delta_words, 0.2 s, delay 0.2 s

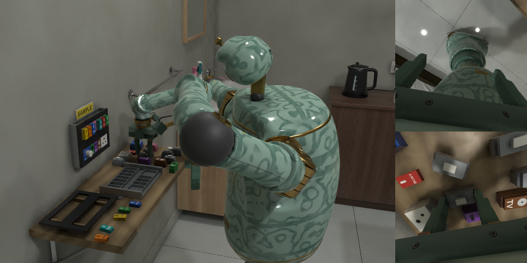R -215 681 1583, 0 100 0, 95 0 -32, 44. L -6 455 929, 0 100 0, -15 0 99, 110. Base. Camera 1567, 1 35 94, 100 -2 0

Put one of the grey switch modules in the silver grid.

R up 7 tipaway 0 close 14 L right 0 B500500500
